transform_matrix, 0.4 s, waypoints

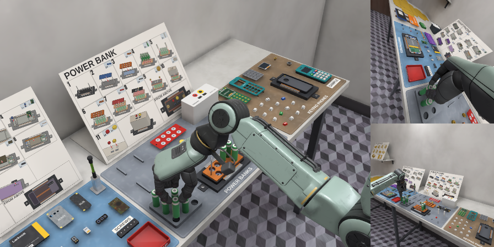R 468 148 918, 1 1 -100, 58 81 1, 3, tips 19 40 148, 22 72 150, 8 52 82, -13 48 73. Base. Camera -53 497 1665, 62 -46 -64, -62 -79 -3
matrix: -0.814 0.581 0.005 0.468 0.581 0.814 0.006 0.148 0.000 0.008 -1.000 0.918; gripper: 0.003; thumb: 0.019 0.040 0.148; index: 0.022 0.072 0.150; middle: 0.008 0.052 0.082; ring: -0.013 0.048 0.073
base: 0.000 0.000 0.000

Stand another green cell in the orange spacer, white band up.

matrix: -0.814 0.581 0.003 0.476 0.581 0.814 0.007 0.109 0.001 0.007 -1.000 0.983; gripper: 0.000; thumb: 0.020 0.050 0.145; index: 0.023 0.061 0.146; middle: 0.008 0.052 0.077; ring: -0.013 0.050 0.069
